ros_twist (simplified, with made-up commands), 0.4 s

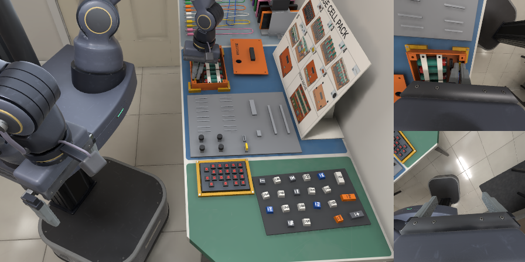R 327 -263 277, 0 0 -100, 0 -100 0, 110. L 292 346 43, -15 -8 -99, -88 -44 17, 4. Base. Camera 629 -432 777, -25 58 -77, 92 40 1

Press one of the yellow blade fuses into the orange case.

right_twist: {linear: {x: 0.000, y: -0.001, z: 0.000}, angular: {x: 0.00, y: 0.00, z: 0.00}}
right_gripper: {position: 0.110}
left_twist: {linear: {x: -0.004, y: -0.002, z: -0.024}, angular: {x: 0.00, y: 0.00, z: 0.00}}
left_gripper: {position: 0.000}
cmd_vel: {linear: {x: 0.000, y: 0.000}, angular: {z: 0.000}}
